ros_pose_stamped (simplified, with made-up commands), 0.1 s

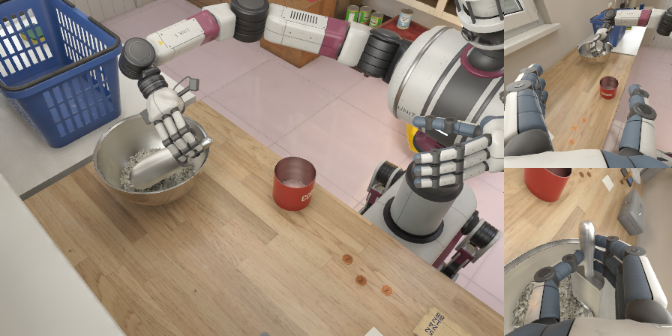R 627 -363 142, 7 82 -57, 66 40 64, 9, tips 0 -14 144, 23 16 146, 0 12 147, -23 11 146. L 440 35 318, 50 -82 -29, -87 -47 -19, 126, tips 0 76 145, 23 -74 147, 0 -74 147, -23 -74 147. Camera 981 172 800, -47 -46 -75, -71 70 1
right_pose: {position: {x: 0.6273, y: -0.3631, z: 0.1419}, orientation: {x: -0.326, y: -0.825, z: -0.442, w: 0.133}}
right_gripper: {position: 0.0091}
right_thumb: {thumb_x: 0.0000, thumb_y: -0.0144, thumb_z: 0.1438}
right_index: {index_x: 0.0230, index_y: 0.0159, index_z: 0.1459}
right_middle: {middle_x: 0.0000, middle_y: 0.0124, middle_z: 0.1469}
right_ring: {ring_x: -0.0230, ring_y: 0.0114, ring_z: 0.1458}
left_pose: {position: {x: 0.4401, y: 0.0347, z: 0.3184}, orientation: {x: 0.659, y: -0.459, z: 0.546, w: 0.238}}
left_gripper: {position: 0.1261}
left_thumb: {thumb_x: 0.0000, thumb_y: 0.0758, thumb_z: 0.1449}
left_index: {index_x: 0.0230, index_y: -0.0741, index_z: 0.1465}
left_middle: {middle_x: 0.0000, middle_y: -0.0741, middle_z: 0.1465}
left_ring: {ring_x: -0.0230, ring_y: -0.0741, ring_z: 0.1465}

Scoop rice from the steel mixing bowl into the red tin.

right_pose: {position: {x: 0.6229, y: -0.3705, z: 0.1545}, orientation: {x: -0.291, y: -0.856, z: -0.406, w: 0.130}}
right_gripper: {position: 0.0001}
right_thumb: {thumb_x: 0.0000, thumb_y: 0.0112, thumb_z: 0.1298}
right_index: {index_x: 0.0230, index_y: 0.0019, index_z: 0.1402}
right_middle: {middle_x: 0.0000, middle_y: -0.0035, middle_z: 0.1400}
right_ring: {ring_x: -0.0230, ring_y: -0.0003, ring_z: 0.1406}
left_pose: {position: {x: 0.4400, y: 0.0346, z: 0.3183}, orientation: {x: 0.659, y: -0.459, z: 0.546, w: 0.238}}
